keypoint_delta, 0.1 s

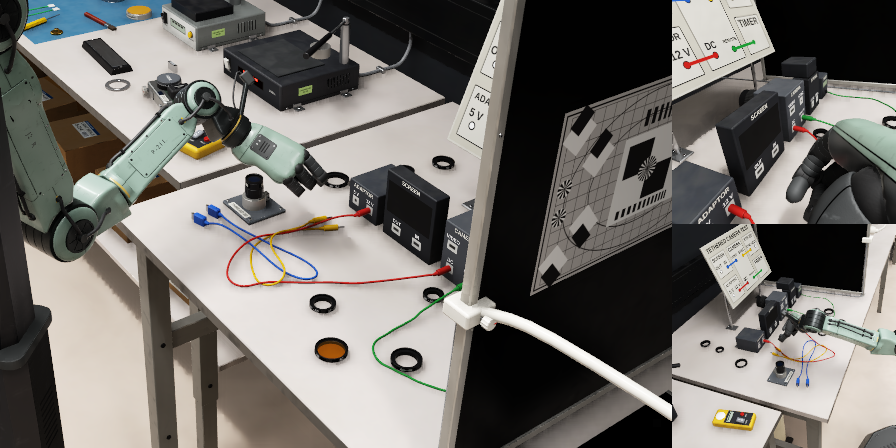R -9 974 1636, 44 76 47, 73 0 -68, 21, tips 22 28 129, 23 84 131, 8 53 89, -13 49 79. Base. Camera 1098, 3 55 83, 100 -5 0

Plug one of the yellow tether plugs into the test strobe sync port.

R500523500497501503503501497t500500500m500500500r500500500 B500500500
